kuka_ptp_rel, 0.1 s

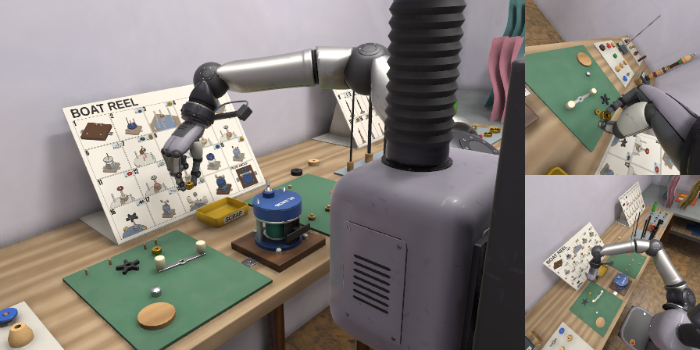R joints 120 32 62 79 -30 -66 -64, 514 -23 128, -1 0 -100, -9 100 0, 6, tips 12 26 104, 13 51 105, 5 37 52, -8 35 47. Torso joints 597. Base. Camera -158 409 429, 69 -64 -35, -69 -72 -5

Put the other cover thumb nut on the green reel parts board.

PTP_REL {A1 1.40, A2 -1.52, A3 -4.36, A4 2.63, A5 -1.67, A6 8.06, A7 8.54}
GRIP(0.0)
